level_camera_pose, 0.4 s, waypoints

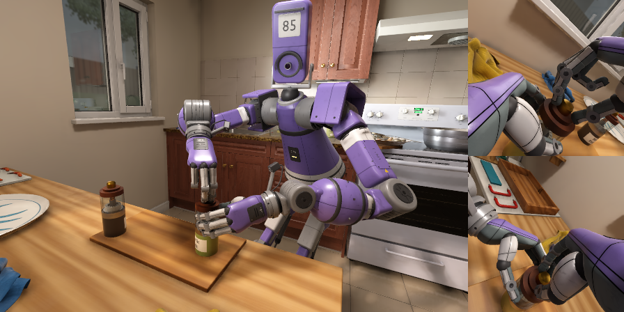R -59 207 515, 1 100 -4, 21 -4 -98, 20, tips 15 30 124, 24 64 126, 6 65 125, -10 40 66. L -56 255 509, -85 33 41, 44 1 90, 51, tips 16 -12 124, 21 -77 125, 5 -79 126, -12 -77 122. Base. Camera 368, 1 21 98, 100 -3 0
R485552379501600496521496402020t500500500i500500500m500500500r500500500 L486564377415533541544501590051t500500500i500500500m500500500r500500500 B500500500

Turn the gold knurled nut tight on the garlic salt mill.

R485552378501600496521496402003t502521493i499490497m500490496r500501498 L486566377415534541544501590036t498459488i499524494m500513498r500505500
